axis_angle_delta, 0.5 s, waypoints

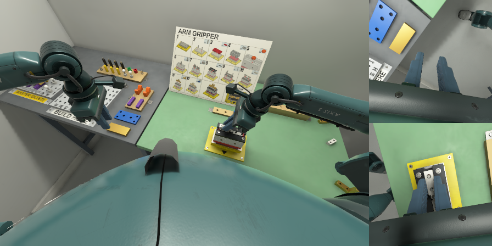R 380 -193 120, 16 34 -93, 91 -42 0, 13. L 399 211 182, 0 0 -100, -100 -1 0, 24. Base. Head -6 55. Camera 101 -8 560, 57 -6 -82, -11 -99 0

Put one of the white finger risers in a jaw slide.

right position: 0.0 0.1 -0.8; rotation: 0.16 -0.98 -0.14 0.1; gripper: 0.0
left position: 0.0 0.0 0.0
base: 0.0 0.0 0.0
head: 0.0 -0.1
